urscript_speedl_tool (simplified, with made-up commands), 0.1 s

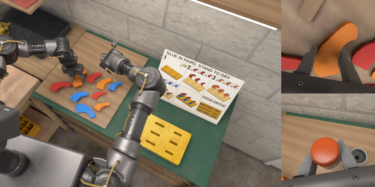R -143 949 718, 0 64 77, 100 1 0, 39. L -373 1075 639, 0 100 0, 100 0 -9, 44. Base. Camera 1116, 1 90 44, 100 -1 0

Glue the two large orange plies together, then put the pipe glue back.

right: speedl(in_tool([0.040, 0.148, 0.022, -0.53, 0.00, 0.45]), a=5)
right: rq_move(188)
left: speedl(in_tool([-0.005, -0.005, 0.029, 0.00, 0.00, 0.00]), a=5)
left: rq_move(166)
set_base([0.000, 0.000, 0.00])
